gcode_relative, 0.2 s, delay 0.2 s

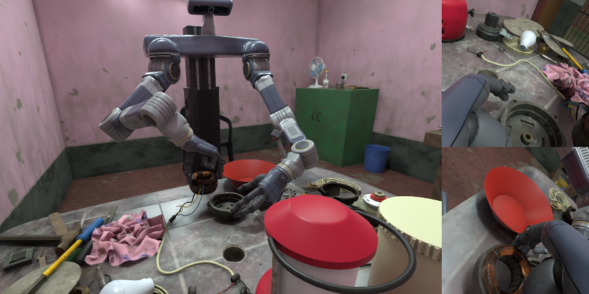R 469 -190 88, 0 1 -100, -13 99 1, 70, tips 15 4 125, 24 90 126, 6 89 126, -10 43 56, -22 42 51. L 570 -123 45, -45 -72 -53, -85 53 0, 96, tips 15 15 122, 24 -108 124, 6 -105 126, -10 -42 59, -22 -41 53. Camera 1085 -375 369, -89 35 -29, 38 93 -3

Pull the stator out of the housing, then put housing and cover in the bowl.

T1 G91 G1 X-11.9 Y-21.8 Z-8.0 A-0.2 B0.4 C10.7 S55.4
T2 G91 G1 X2.6 Y20.8 Z27.7
T2 M100 (ring) 0.0 0.6 1.5
T2 M100 (little) -0.2 -0.9 1.0
